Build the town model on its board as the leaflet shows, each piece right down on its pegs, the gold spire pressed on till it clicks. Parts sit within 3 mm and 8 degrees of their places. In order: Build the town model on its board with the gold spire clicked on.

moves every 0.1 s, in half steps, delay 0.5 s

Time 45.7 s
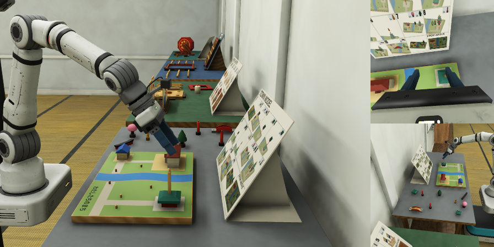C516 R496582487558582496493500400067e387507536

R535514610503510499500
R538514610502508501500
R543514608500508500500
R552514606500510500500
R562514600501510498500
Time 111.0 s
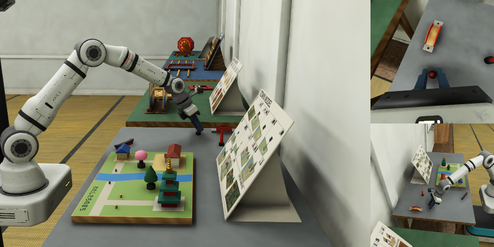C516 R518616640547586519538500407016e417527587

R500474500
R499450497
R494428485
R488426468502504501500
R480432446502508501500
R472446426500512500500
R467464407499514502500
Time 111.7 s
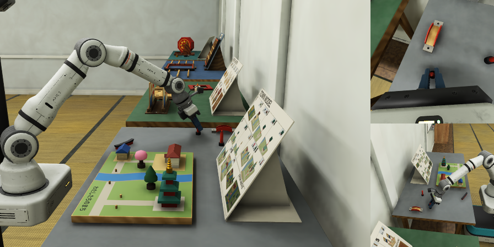C516 R518615640547586519538500407011e417526587

R462474395499516502500
R460484389500516500500
R460490389498516499500
R460494389499518502500
R460496389499518502500
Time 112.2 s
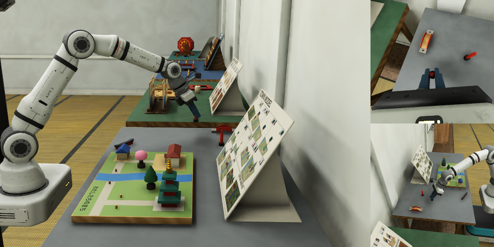C516 R514598630548586517533500406011e408518579

R461496388500518500500
R461498388498516499500
R458498388499516502500
R458498388499518502500
R458496388499518502500
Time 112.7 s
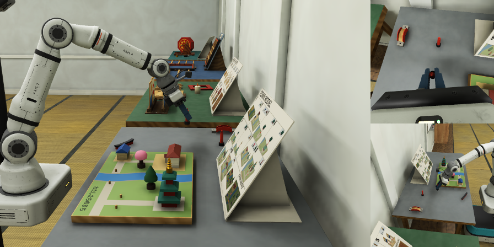C516 R504594600549586510518501402011e392508565

R460496389497518501500
R461496388498518499500
R461498388500516500500
R459498387500516500500
R458498388499518502500
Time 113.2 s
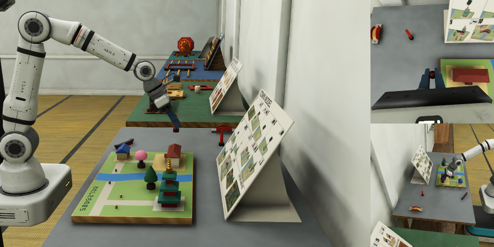C516 R494593571550586502503501400011e379503557

R460496389497518501500
R461496388499518502500
R459496387499516502500
R459498387499516502500
R458500388498518499500
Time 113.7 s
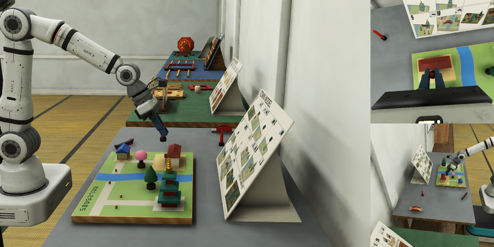C516 R484592542550586495489501401011e369502553

R461502388498518499500
R458504388497518501500
R462510390499516502500
R465516401499514502500
R471524416500512500500
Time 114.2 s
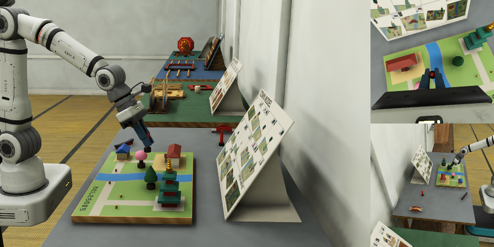C516 R474592517549587489476501403011e366502552

R476536435500510500500
R484548450498508499500
R492550473
R498544492499502502500
R500528500
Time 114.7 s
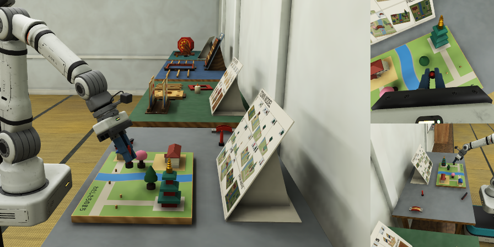C516 R464594490546587482462501407011e368502548

hold
hold
hold
R499502502
R498504504
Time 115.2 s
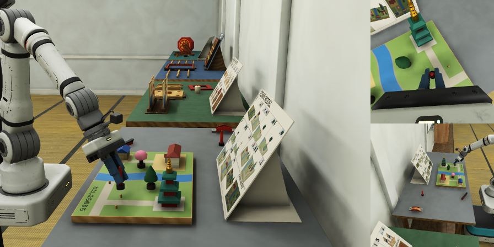C516 R461604479545587479457500410011e374503542

R498506504501500498500
R499508502
R500508500
R500510500
R500510500
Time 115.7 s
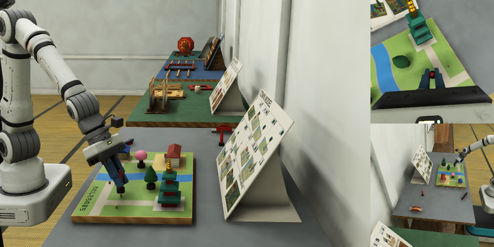C516 R461606479545587479457500410011e374503541

R500510500
R500510500500500500500
R500510500
R500508500
hold
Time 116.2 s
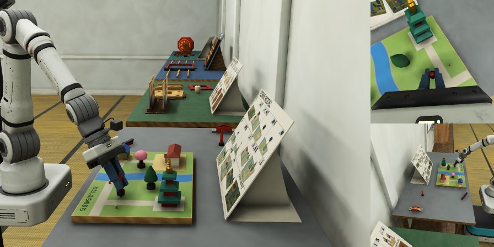C516 R460608479546586479457501410011e375504540

hold
R500502500500500500515
hold
hold
hold
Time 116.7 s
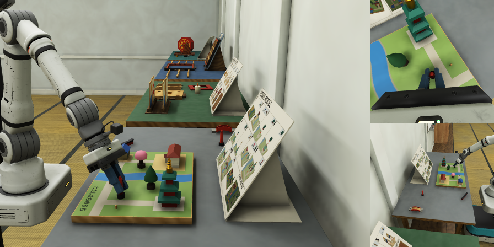C516 R460610479546586479457500410011e376504540

hold
hold
hold
hold
R499476502
R499448502
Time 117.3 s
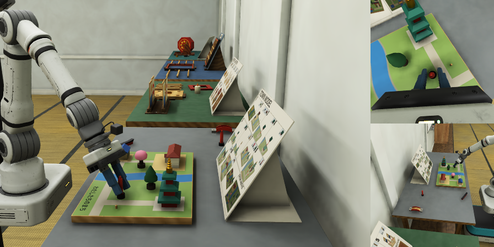C516 R460611479546586479457500410026e376504540

R503422504
R509414509500498500506
R525422525500492500500
R540438543500488500500
R564466562500482500500
R577486576500478500500
R585498585500476500500
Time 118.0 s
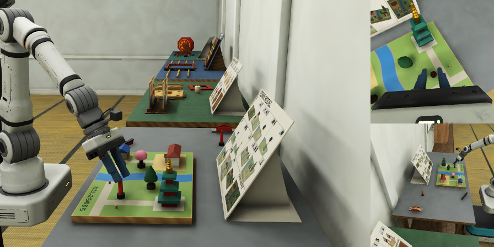C516 R461599480546586479457500410026e372503543

R586502588500476500500
R586502588500476500500
R585502585501476498500
R585502585501476498500
R585502587501474498500
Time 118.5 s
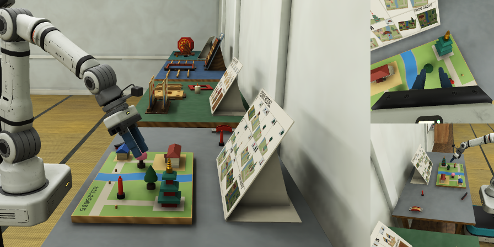C516 R477589496548586486472500404032e373503546

R584502589502474501500
R581502590502476501500
R575502596501476498500
R568502601501474498500
R558502607501474498500
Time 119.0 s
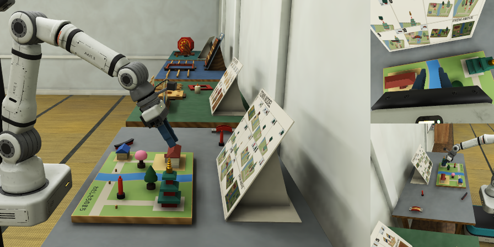C516 R498589519550586496493500400032e385505546

R551502610501476498500
R546500612501476498500
R543500613500476500500
R543502613500476500500
R543502613500476500500
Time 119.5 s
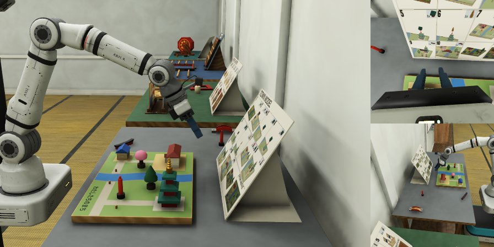C516 R516590544549587507515500401032e399510549

R542502612501476498500
R542502612501476498500
R542502612503476499500
R541506609502476501500
R536518593500480500500
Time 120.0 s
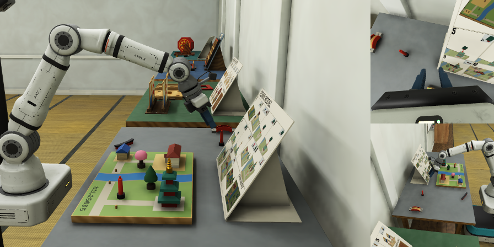C516 R528590572547587517535499406032e410516557

R528532570501484498500
R516542538
R506542515
R500526504500500500500
hold
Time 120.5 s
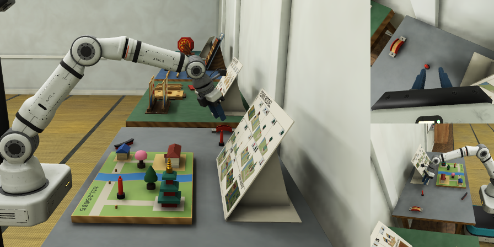C516 R537591598542587526552500415032e420523565

hold
hold
hold
R499520497
R502542496
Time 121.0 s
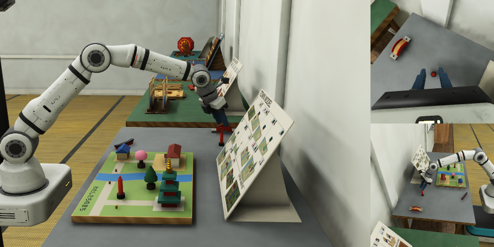C516 R540600605542587528556500417032e426529569

R501558498
R500560500
R500552500
R500544500
R500526500
hold
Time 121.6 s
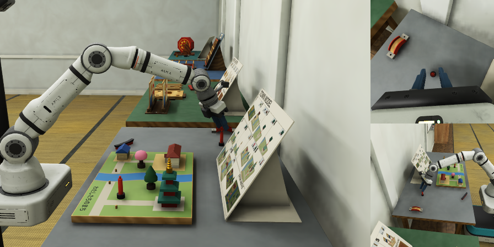C516 R540605605542587528556500417032e427530569

hold
hold
R500500500
R500500500500498500467
hold
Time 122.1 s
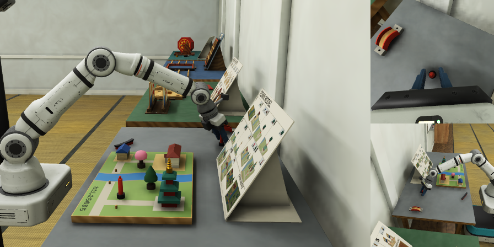C516 R540616605542586528556500417032e430533569

hold
hold
hold
hold
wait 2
R498476499
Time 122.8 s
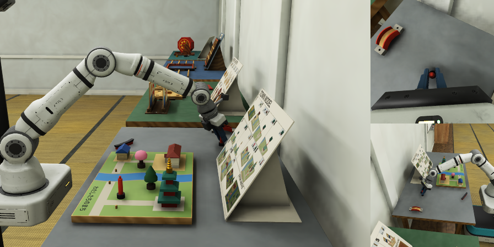C516 R540616605541587528557500418012e430533569

R498450499
R495424493500502500500
R491418484500504500500
R481420464500510500500
R468430446500514500500
R458448427500520500500
R449460413500522500500
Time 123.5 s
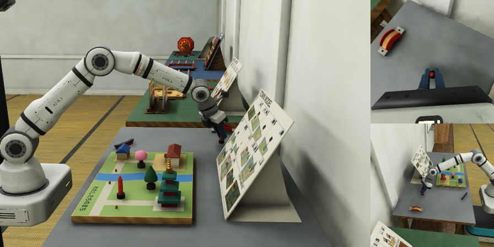C516 R540611605541586529557500418011e429532569

R445472404500524500500
R444480399499526502500
R442488398499526502500
R442494398499526502500
R442496398500526500500
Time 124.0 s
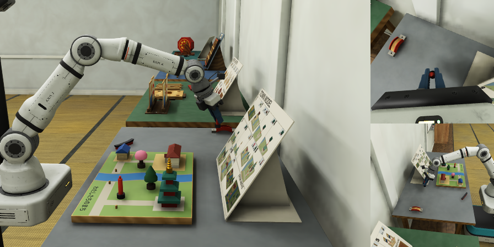C516 R533592592545586524546500411011e415519562

R442498398499528502500
R440498397499528502500
R440498397499526502500
R442496398500526500500
R441496399500526500500
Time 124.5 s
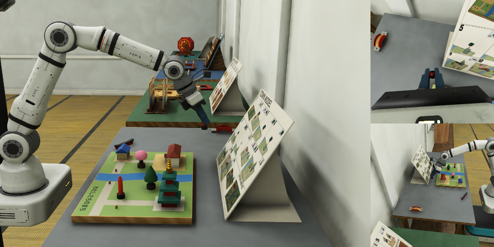C516 R520589569548586514528500404011e402511556

R439496398497528501500
R440498397497528501500
R440498397499526502500
R440496397500526500500
R440496397500528500500
